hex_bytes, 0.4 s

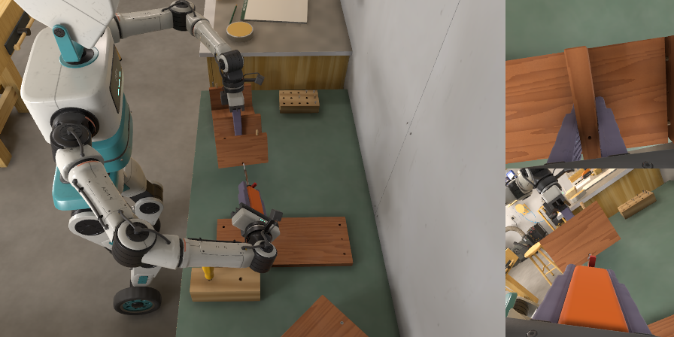R -19 1013 723, -13 28 95, 76 65 -9, 42. L -59 1072 1002, 5 96 -28, 14 -28 -95, 18. Base. Camera 1180, -1 78 62, 100 1 0

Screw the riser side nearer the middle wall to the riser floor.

7F07FB87E800800800C03800800800800800800FFC800800800
